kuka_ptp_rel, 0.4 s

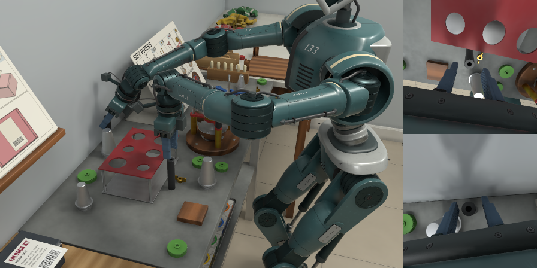R joints 81 9 -96 43 60 -57 58, 726 -129 87, 56 -12 -82, -21 -98 -1, 44. L joints 94 30 -99 88 94 -83 37, 505 128 140, 0 0 -100, -34 -94 1, 44. Torso joints 387. Base. Camera 471 1160 828, -4 -85 -53, -100 5 1

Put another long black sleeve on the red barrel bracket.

R: PTP_REL {A1 -0.21, A2 0.11, A3 -0.07, A4 0.29, A5 -0.28, A6 0.13, A7 0.32}
R: GRIP(15.7)
